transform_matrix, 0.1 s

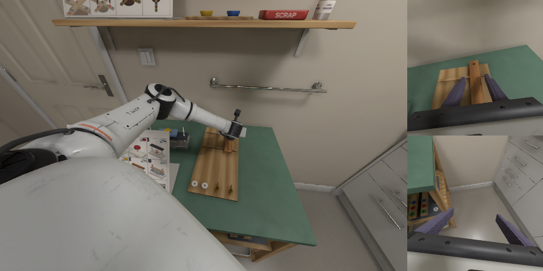R 395 -357 789, 70 12 -71, 17 -99 0, 128. L 688 346 855, 63 38 -67, 51 -86 0, 58. Base. Head 42 42. Camera 132 56 1377, 55 50 -67, 67 -74 0
right matrix: 0.697 0.172 0.696 0.395 0.123 -0.985 0.120 -0.357 0.706 0.002 -0.708 0.789; gripper: 0.128
left matrix: 0.579 0.512 0.635 0.688 0.347 -0.859 0.377 0.346 0.738 0.002 -0.675 0.855; gripper: 0.058
base: 0.000 0.000 0.000
head: 0.734 0.733

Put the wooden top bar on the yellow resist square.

left matrix: 0.579 0.512 0.635 0.688 0.347 -0.859 0.376 0.347 0.738 0.002 -0.675 0.848; gripper: 0.054
head: 0.732 0.733
